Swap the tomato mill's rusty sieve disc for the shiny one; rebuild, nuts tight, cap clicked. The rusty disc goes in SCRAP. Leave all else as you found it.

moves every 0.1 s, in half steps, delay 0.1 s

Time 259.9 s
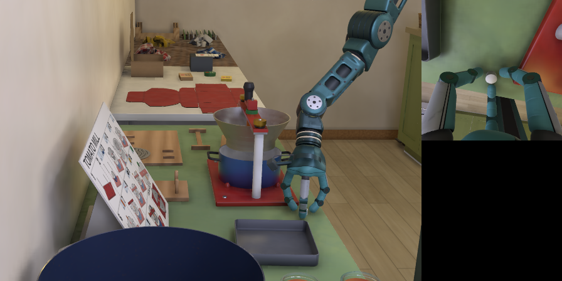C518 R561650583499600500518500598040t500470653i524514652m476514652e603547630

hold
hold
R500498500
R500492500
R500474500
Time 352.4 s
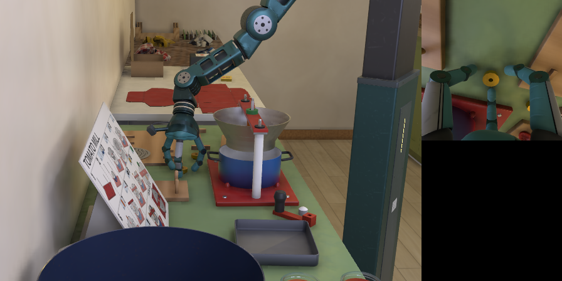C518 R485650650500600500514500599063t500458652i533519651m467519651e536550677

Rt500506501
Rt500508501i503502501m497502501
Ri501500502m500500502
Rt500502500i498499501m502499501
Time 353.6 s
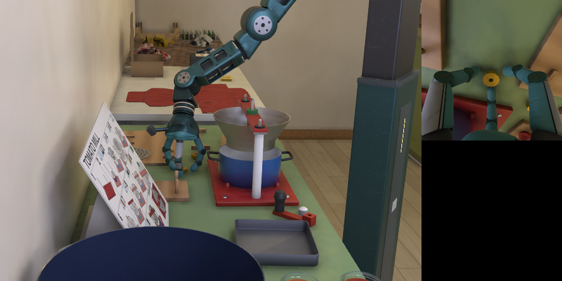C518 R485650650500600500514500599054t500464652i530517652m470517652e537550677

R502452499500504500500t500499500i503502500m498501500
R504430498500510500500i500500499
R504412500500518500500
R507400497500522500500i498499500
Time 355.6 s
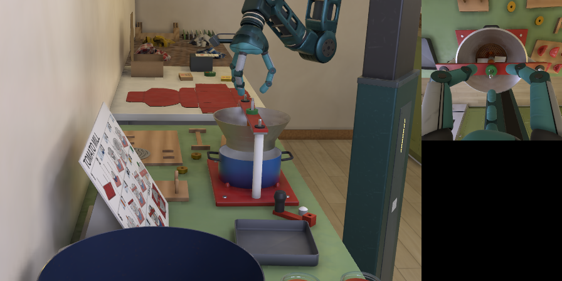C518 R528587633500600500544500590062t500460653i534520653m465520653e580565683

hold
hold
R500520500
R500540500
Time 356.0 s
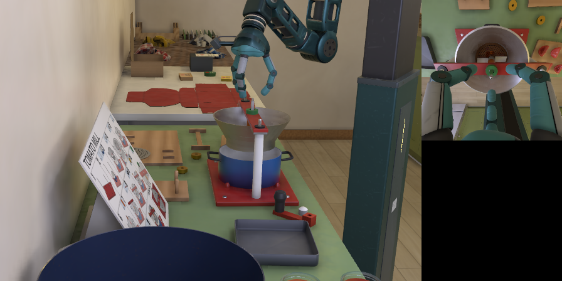C518 R528588633500600500543500590062t500460653i534520653m465520653e581565683

R500552500
R500552500
R500544500
R500534500
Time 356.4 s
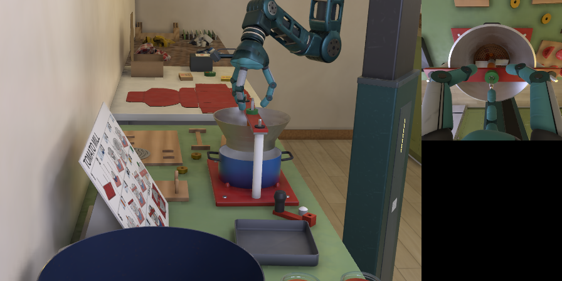C518 R528598633500600500543500590062t500460653i534520653m465520653e584566686

R500524500
R500518500
hold
R500504500
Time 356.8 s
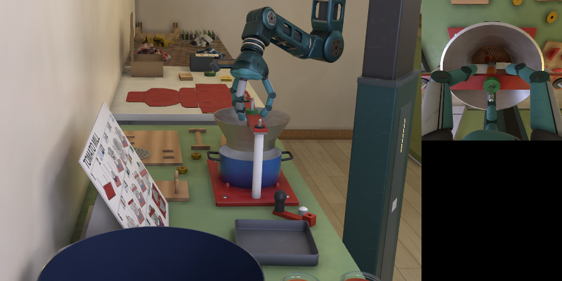C518 R528603633500600500543500590062t500460653i534520653m465520653e586566687

hold
hold
Rt500503500i497498500m503498500
Rt500505500i495497500m508496500
Rt500505500m505497500
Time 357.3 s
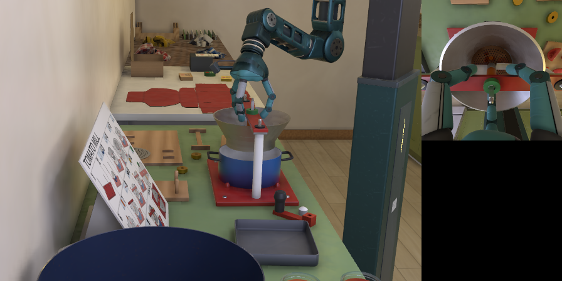C518 R528604633500600500543500590062t500461653i533519653m466520653e586566687

Rt500505500i495497500m505497500
Rt500505500i495497500m499500500
Rt500501499i498499499m502499499
Rt500503499i495497498m507496498
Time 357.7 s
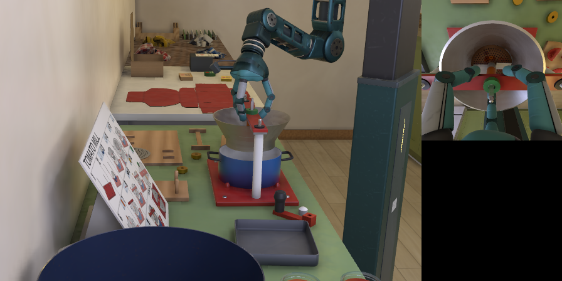C518 R529604633500600500543500590050t500467653i528516653m470517653e586566687

Rt500506498i492495496m512493496
Rt500507498i490494496m513492496
hold
Rt500506498i491495497m514492495
hold
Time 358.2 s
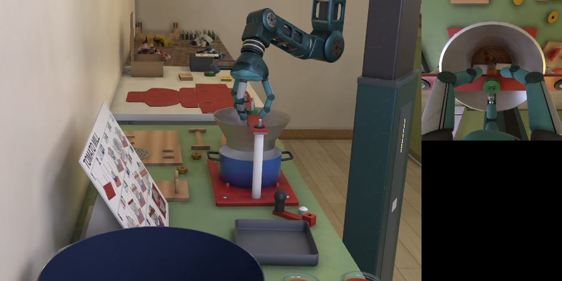C518 R528604633500600500543500590043t500472651i524514651m470517653e586566687

hold
R500490500
R500482500
R500478500
R500478500
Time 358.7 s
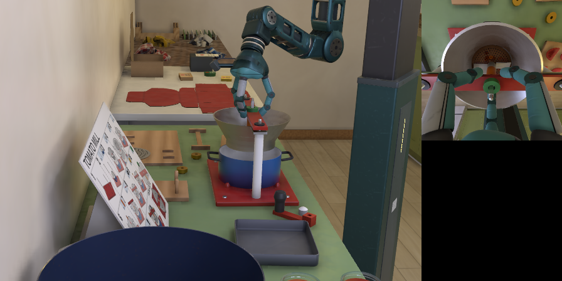C518 R528602633500600500543500590043t500472651i523513651m470517653e586566687

R500476500
R500476500
R500476500
R500474500
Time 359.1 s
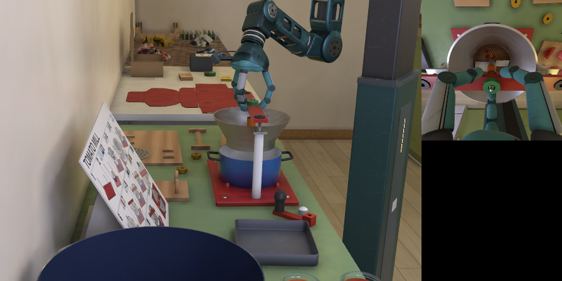C518 R528597633500600500543500590043t500472651i523513651m470517653e585566686

R500470500
R500468500
R500468500
R500470500
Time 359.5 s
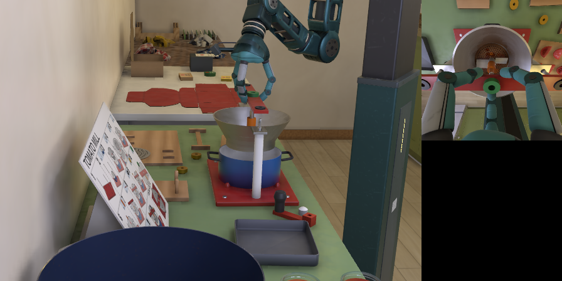C518 R528591633500600500543500590043t500472651i523513651m470517653e583566684

R500480500
R500490500
hold
hold
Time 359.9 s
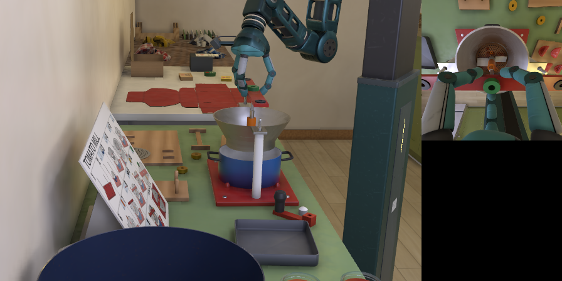C518 R528588633500600500543500590043t500472651i523513651m470517653e581565683

R490490513499504498500
R480482528499508498500
R466488547500512500500
R458502559500514500500
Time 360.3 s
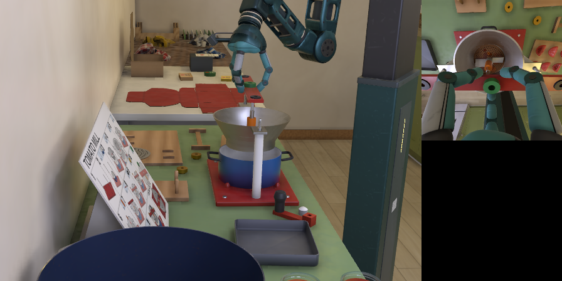C518 R526586637501600499547500589042t500472651i523513651m470517653e580565682

R453512568502514499500
R453518573502514499500
R454522574501514502500
R456526575501514502500
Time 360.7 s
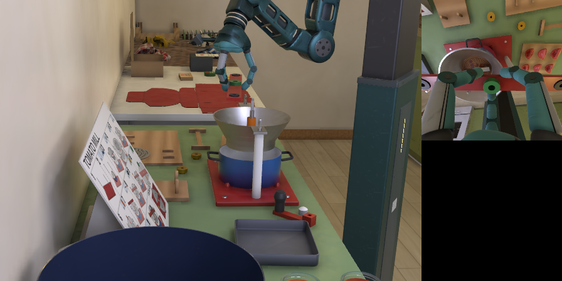C518 R516589651501600500555500583042t500472651i523513651m470517653e579565684

R459526576501512502500
R462526578500510500500
R463528577502510499500
R466530578502508499500
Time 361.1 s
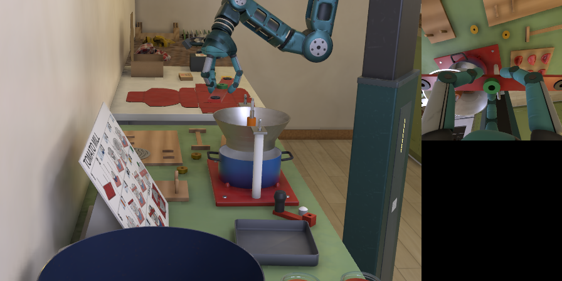C518 R508595667501600499562500578042t500472651i523513651m470517653e578565686

R468532577501506502500
R470532578501506502500
R473534579
R475534578502504499500
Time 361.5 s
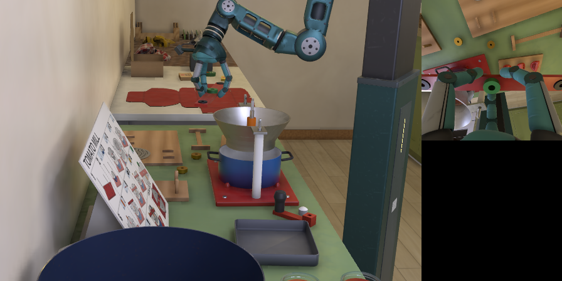C518 R501602683500600499566500575042t500472651i523513651m470517653e575565688

R476536580502502499500
R478536579
R482538580501498502500
R484540579501496502500
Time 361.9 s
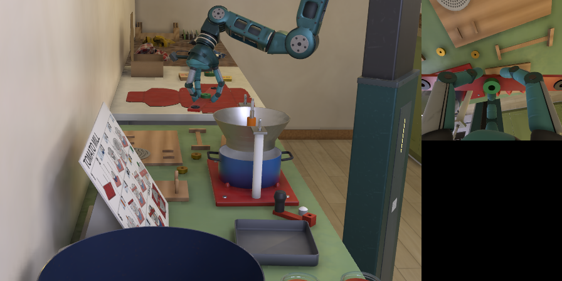C518 R497610700501600500567500575042t500472651i523513651m470517653e570564691

R488542577500492500500
R488544577500490500500
R490548574502488499500
R491552571503484501500
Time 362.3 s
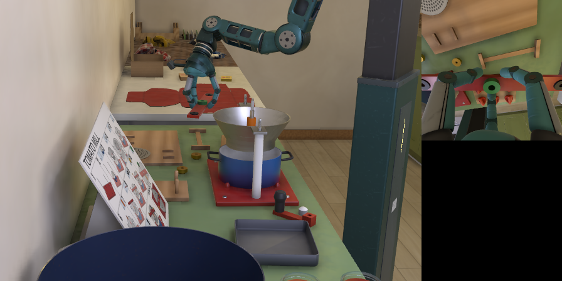C518 R494621718501600499561500579042t500472651i523513651m470517653e562561700

R494554561501478502500
R497556549500476500500
R500552530502478499500
R501542513502484499500
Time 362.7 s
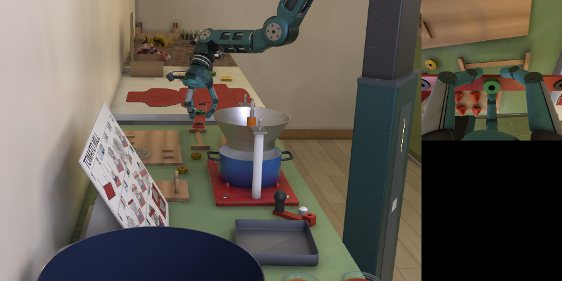C518 R493631728500600499550500587042t500472651i523513651m470517653e556558706

R501522502
R500506500
hold
hold
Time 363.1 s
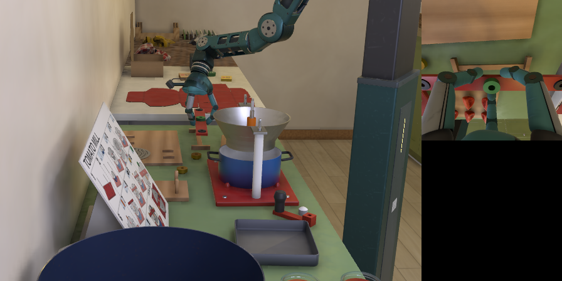C518 R493636729501600500545500589042t500472651i523513651m470517653e552556709

R500516500
R499536498500498500500
R497544499
R497540499
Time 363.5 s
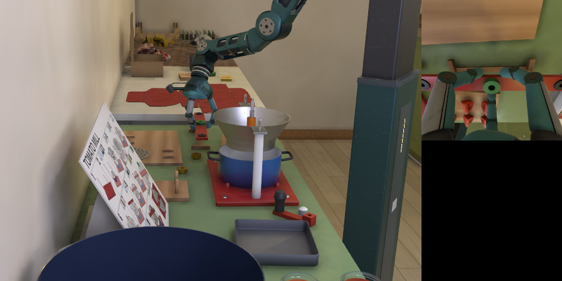C518 R493642729501600500544500590042t500472651i523513651m470517653e549554711

R500530500
R502522499
R500516500
R500512500
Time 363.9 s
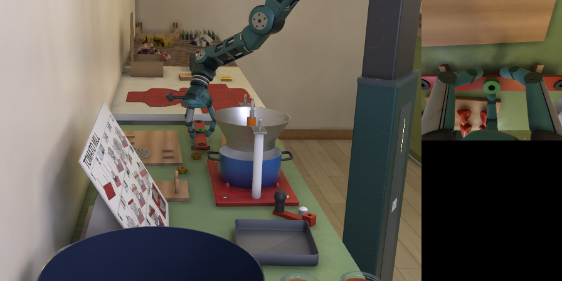C518 R493647728501600500544500590042t500472651i523513651m470517653e546551714

R500506500
hold
hold
R500502500m514492496
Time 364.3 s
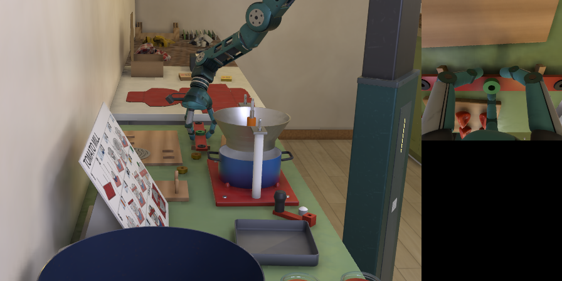C518 R493648729500600500544500590042t500472651i523513651m470517653e543549715

Rt500501500i497498499m509495497
R500500500t500493501i505503501m501499499
Rt500488502i511506502m496502500
Rt500488501i512507501m495503500
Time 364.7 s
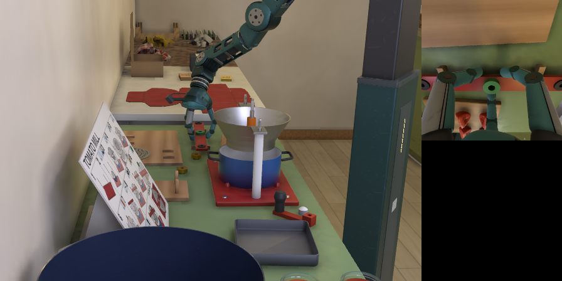C518 R493648728501600500544500590047t500469652i525514651m469518653e543548716

Ri510506501
Rt500498500i504502500
Rm499500500
hold
R500498500
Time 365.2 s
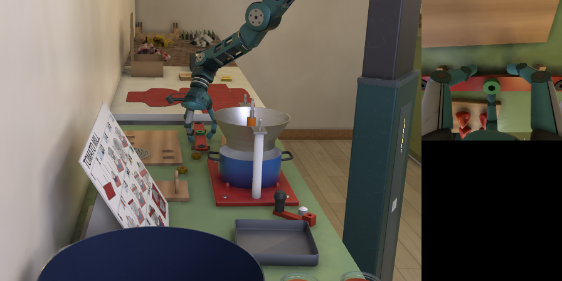C518 R493648729500600500544500590064t500460652i535520652m465520653e543548715

R500492500
R500472500
R501452497
R501434482500502500500
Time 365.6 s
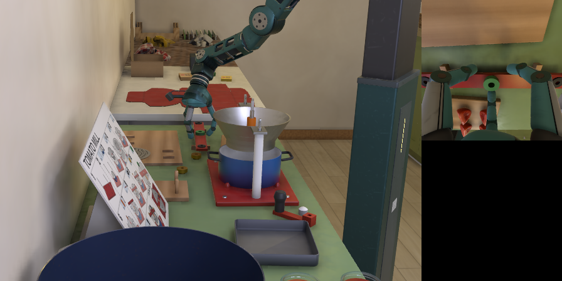C518 R493644729500600500544500590064t500460652i535520652m465520653e546551713

R504424463500504500500
R508422442500500500500
R511426424500496500500
R513432409500492500500
